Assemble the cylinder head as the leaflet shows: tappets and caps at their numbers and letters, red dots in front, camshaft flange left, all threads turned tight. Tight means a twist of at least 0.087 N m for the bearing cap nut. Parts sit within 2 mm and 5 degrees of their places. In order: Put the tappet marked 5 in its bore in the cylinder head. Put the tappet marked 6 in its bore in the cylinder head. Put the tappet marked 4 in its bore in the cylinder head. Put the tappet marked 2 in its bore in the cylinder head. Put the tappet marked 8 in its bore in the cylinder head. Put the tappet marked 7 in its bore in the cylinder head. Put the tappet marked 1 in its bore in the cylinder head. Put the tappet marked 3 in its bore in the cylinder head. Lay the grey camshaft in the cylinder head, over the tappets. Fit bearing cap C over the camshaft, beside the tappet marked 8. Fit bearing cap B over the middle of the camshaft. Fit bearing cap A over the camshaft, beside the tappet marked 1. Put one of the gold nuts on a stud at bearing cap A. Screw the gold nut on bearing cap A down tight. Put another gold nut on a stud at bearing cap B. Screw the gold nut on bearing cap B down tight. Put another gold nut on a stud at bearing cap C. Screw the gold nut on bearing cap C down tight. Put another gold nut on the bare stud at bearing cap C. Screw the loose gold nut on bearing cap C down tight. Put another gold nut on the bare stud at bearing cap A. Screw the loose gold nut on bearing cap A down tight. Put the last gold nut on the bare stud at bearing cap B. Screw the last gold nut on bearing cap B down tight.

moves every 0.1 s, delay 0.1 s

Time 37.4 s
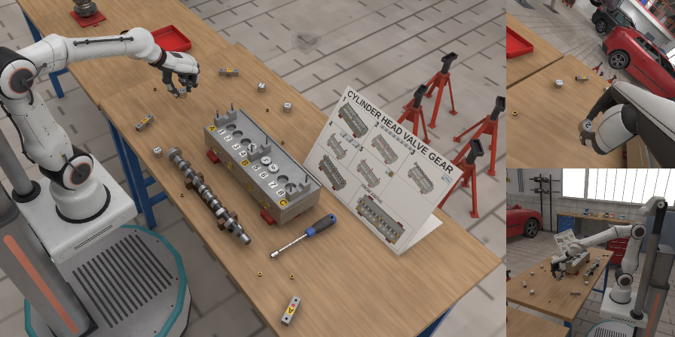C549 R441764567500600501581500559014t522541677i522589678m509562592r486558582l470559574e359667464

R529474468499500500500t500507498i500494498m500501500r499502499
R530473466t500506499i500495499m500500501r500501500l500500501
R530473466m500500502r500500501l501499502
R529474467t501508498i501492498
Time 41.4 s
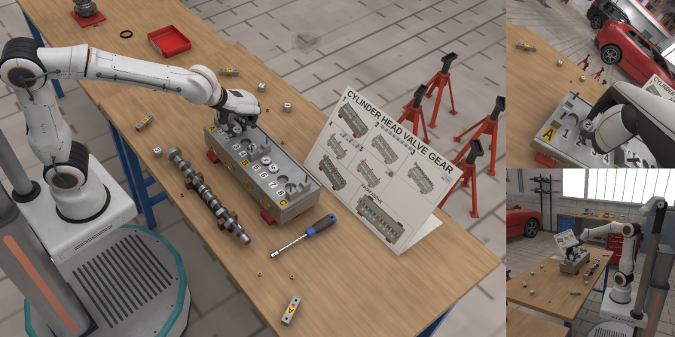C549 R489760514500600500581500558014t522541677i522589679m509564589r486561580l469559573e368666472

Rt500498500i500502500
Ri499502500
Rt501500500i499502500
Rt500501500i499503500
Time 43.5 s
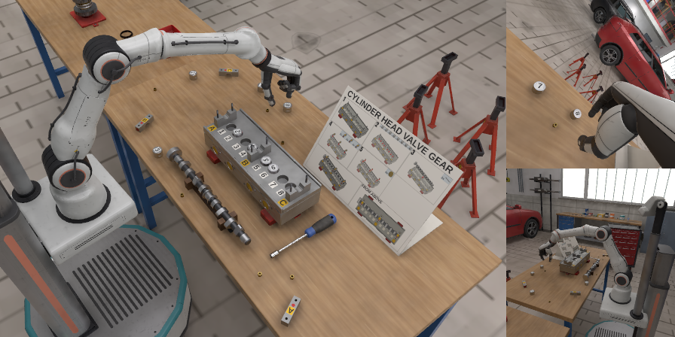C549 R526768561509598485581502558030t522531677i521603678m509562605r486557593l470556585e409682497

R511519514500500497500
R506512506
R501505501
hold
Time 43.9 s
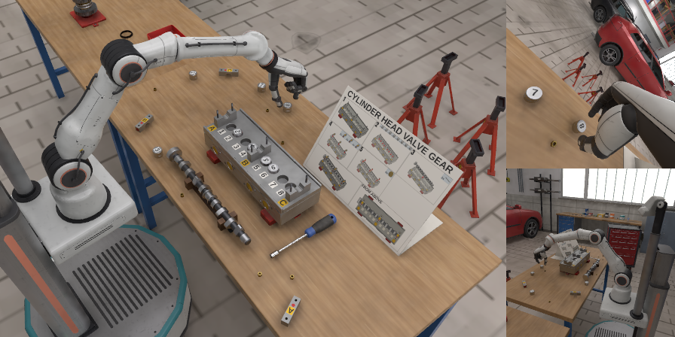C549 R532776569511598483581501558030t522531677i521603678m509562605r486557593l470556585e415689503

R499499499
hold
R500503500t500506500i500494500
R500509500t500511500i500489500
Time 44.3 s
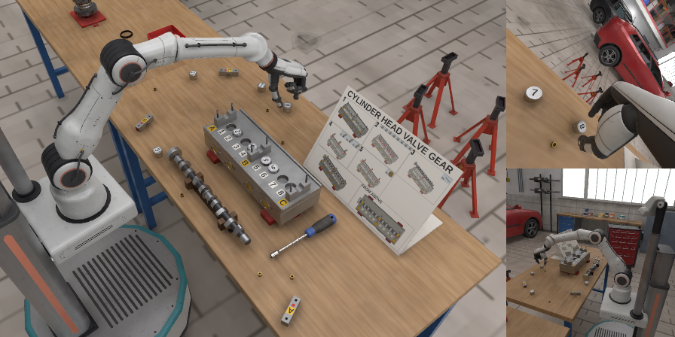C549 R532776569512598483581500558030t522531677i521603678m509562605r486557593l470556585e415688503

R499513500t500512500i500488500
R499514499t500504499i500495499m500500499l500500499
R499510499t501515496i502485496m500500496r500501497l501500497
Rt500503499i500495499m499500500r500501500l501500500
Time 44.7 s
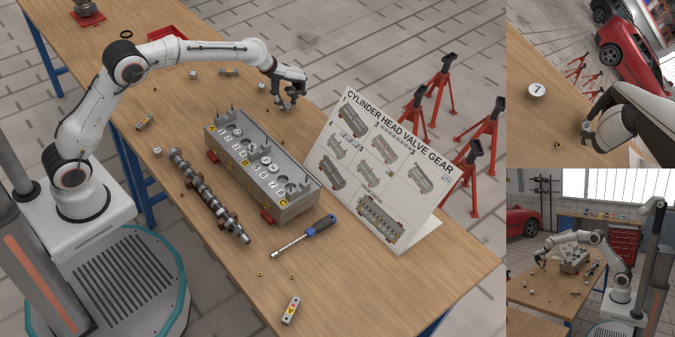C549 R532782569512598483581500558014t522541677i522592678m509562605r486557593l470556585e416689504

Rt501515497i502485497m500500498r500501498l501500498
Rt502527491i504474491m500500496r500501496l500501497
Rt504534488i506467487m500500495l501500496
R499496499t503528491i505472490m500500495r500500496l501501496
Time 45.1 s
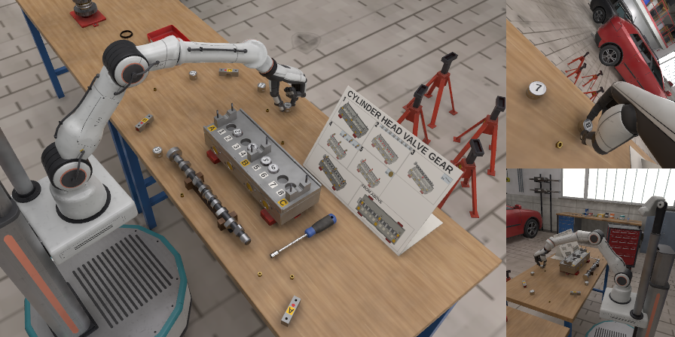C549 R532783569512598483581500558011t521543676i522589678m509562601r486558589l470556581e416690504

R499487497t503526492i504474491m500500496r499500496l501501497
R499478488t502524493i502476492m500500496r499501496l500501497
R499473474t502522494i502478493m500500496r499501496l500501497
R498474462t503520495i503480494m500500496r500501496l500501497
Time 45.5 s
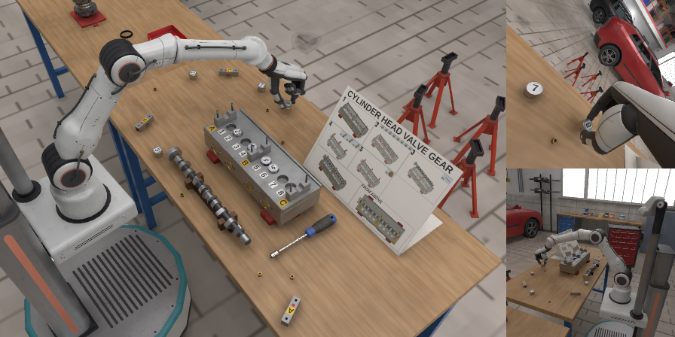C549 R532777566512598483581500558012t521543676i522589678m509562596r486558585l470557577e415688502

R498477455t503518495i503482495m500500496r500501496l500501497
R498478451t502516495i502484495m500501496l500501497
R498479452t502514496i502485496m500501497r500502498
R498479451t502513497i502487497m500502498
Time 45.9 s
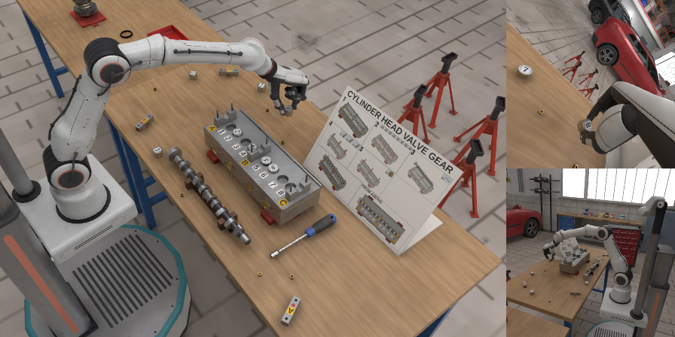C549 R531767546513598484581499558012t522542676i522590678m509563591r486559581l469559573e408680492

R498480451t501512497r499502499
R498479450i502488496
R497479451t501511497i501489496
R497479452t501510498i501490497
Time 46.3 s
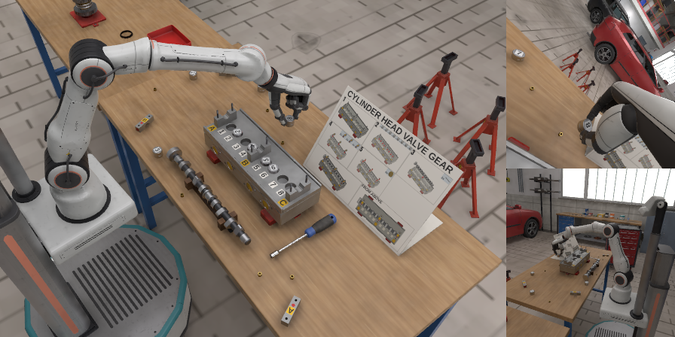C549 R530758525513598484581499559013t522542676i522590678m509564589r485561580l469559573e402675483

R498480451t501512497i501488497
R498481451t502517495i503484495
R498483450i503483495
R497486449
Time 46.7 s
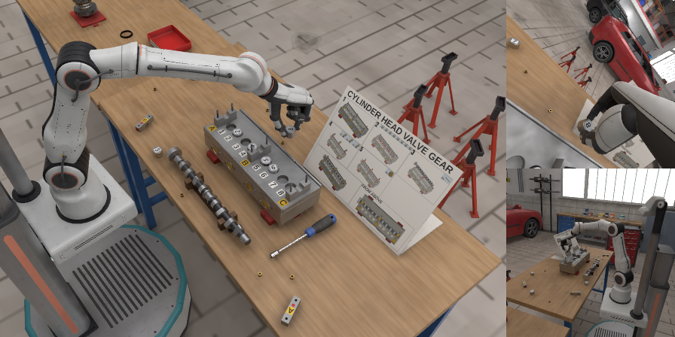C549 R530750503513598484581499559013t522543676i522590678m509564589r485561580l469559573e397672477

R497489448i502483495
R497491448
R497492449
R498492449
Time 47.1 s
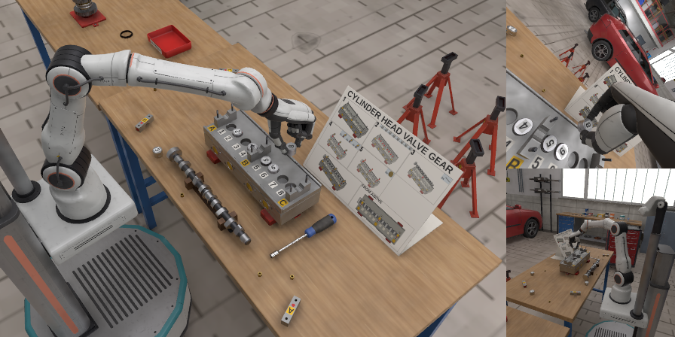C549 R529746481513598484581499559013t522543676i522590678m509564589r485561580l469559573e394671472

R498494451
R497503461
R498517474
R499525487
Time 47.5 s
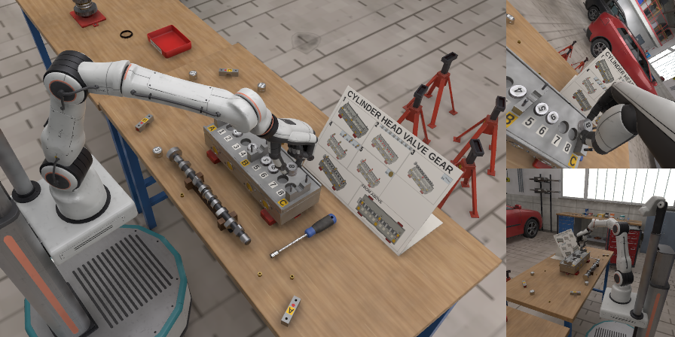C549 R528746461513598484581499559013t522543676i522590678m509564589r485561580l469559573e395671467

R499523496
R498515500
hold
hold
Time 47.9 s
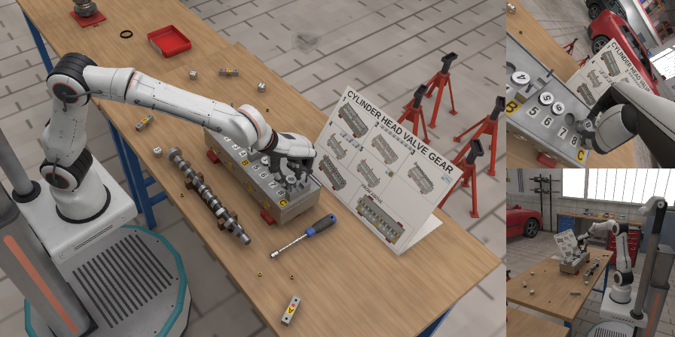C549 R528755459512598484581500558013t522543676i522590678m509564589r485561580l469559573e397672466

hold
R499499500
R500502500
R501507500
R501510500
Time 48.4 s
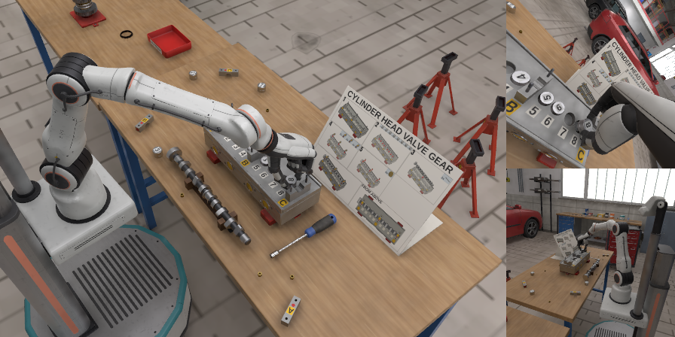C549 R528755459512598483581500558013t522543676i522590678m509564589r485561580l469559573e397672466

R500510500
R499507500
Rt501519495i503482495
Rt501520494i503481494
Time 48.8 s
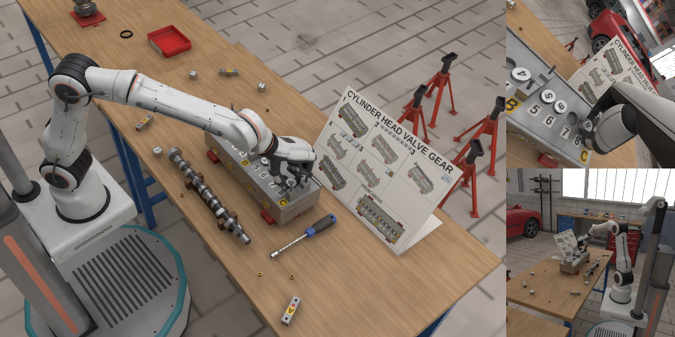C549 R528759459512598483581500558013t523542676i522589678m509564589r485561580l469559573e398673466

hold
hold
R499500500t500510498i501490498
Rt500499500i501500500
Ri500501500
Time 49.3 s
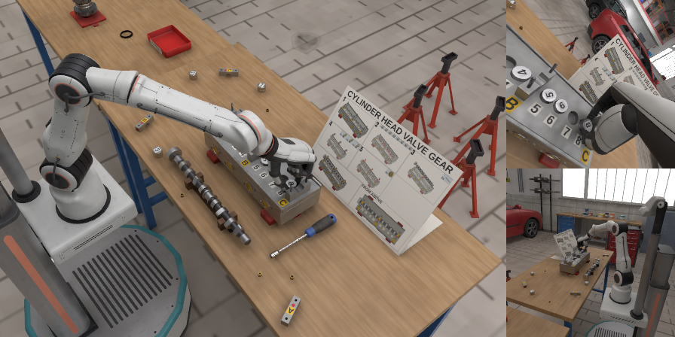C549 R528760459512598484581500558014t522542676i522590678m509564589r485561580l469559573e398673466

Rt500499500i500502500
Rt500499500i499502500
Ri500502500
Rt500498500
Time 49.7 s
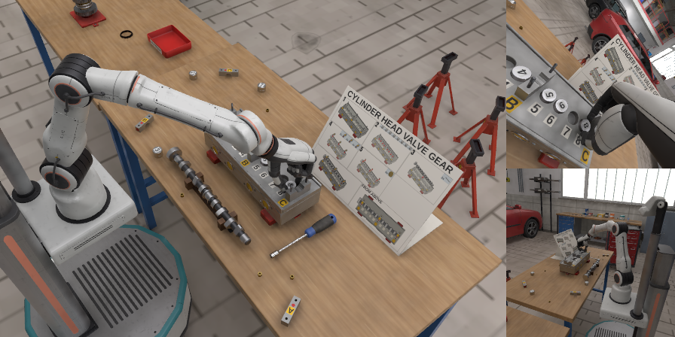C549 R528760459512598484581500558016t522540676i522591678m509564589r485561580l469559573e398673466

Ri500502500
R499495500t500493500i500507500m500500503r500499502l500499502
R499486500t500489500i500512500m500498506r501496505
R500475503t500492500i500509500m500498511r501497509l500497507
R500468507t499497500m500498511r500500506l501499505
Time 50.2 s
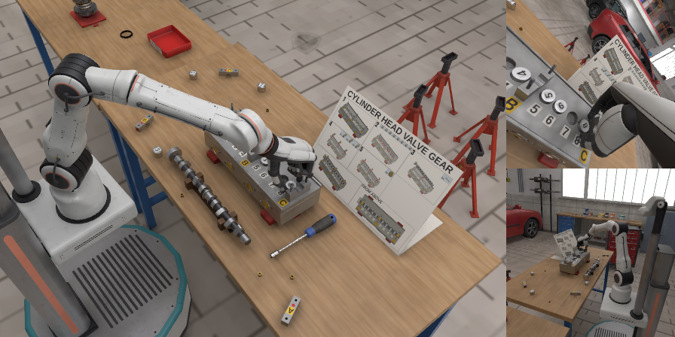C549 R528757459512598483581500558026t522534676i522598678m509564592r486559582l468558574e397673466

R501471519i499500500m499500508r500500504l501499503
R502483534501500501500m499500505r500500503l502498504
R503494546502500502500i500499500r500500503l501499506
R503499551m500500502r500500503
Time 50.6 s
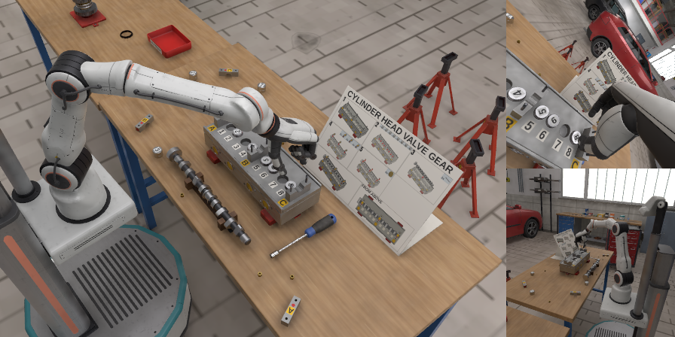C549 R529747468512598484581500558030t521531676i521603678m509562603r486558589l469556579e396672468

R502500552502500501500r500500503l500500502
R500501552l500500501
R499502553502500501500r500499502
R498504551503500501500
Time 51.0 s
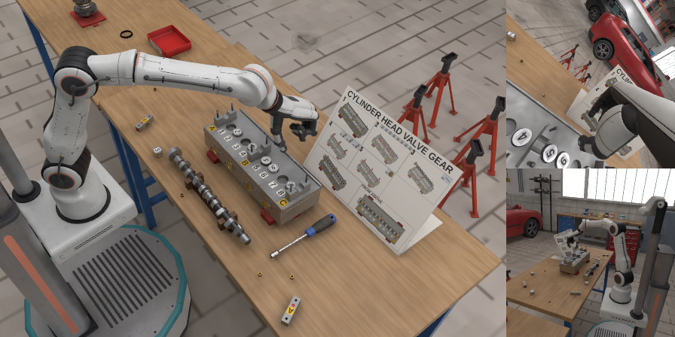C549 R530747491509599486581501558030t521531676i522603678m509562605r486558593l470555584e398672473

R497507552
R496510550502499500500
R495512550503499501500
R494512549503500501500
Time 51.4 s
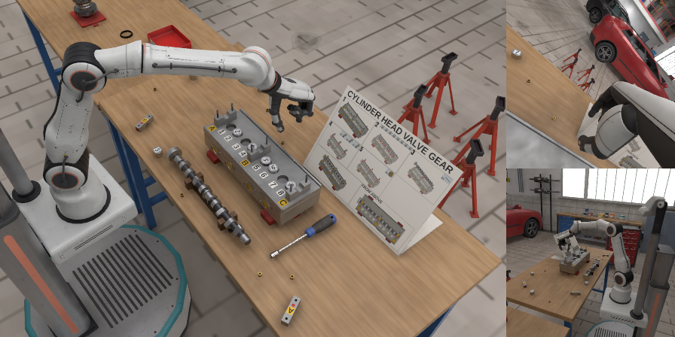C549 R529750514507599489581501558030t521531676i522603678m509562605r486557594l469555585e400674478

R493512550503500501500
R492512550
R491513548502500500500
R489512549503500501500
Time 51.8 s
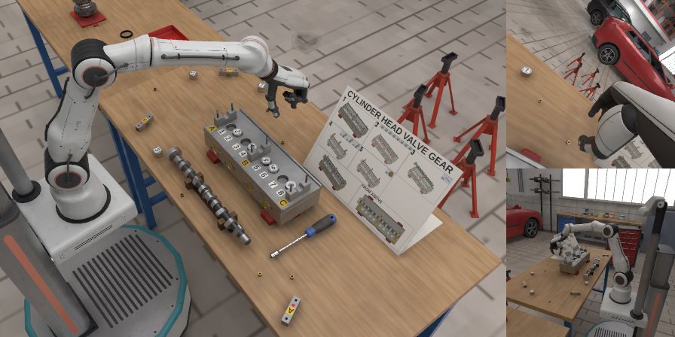C549 R526756536505600492581501558030t521531676i522603678m509562605r486557594l469555585e403676485

R489512548503500501500
R488512550503499500500
R487513549503499500500
R486512548503500501500
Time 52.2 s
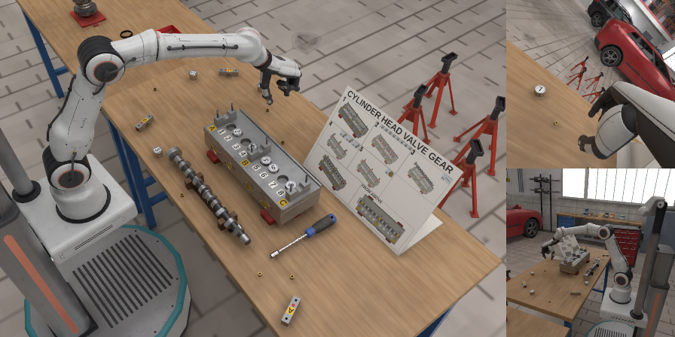C549 R522762559503600495581501559030t521531676i522603678m509562605r486557594l469555585e405679492

R485512547502500501500
R484512548502500501500
R484512545503500501500
R483514543
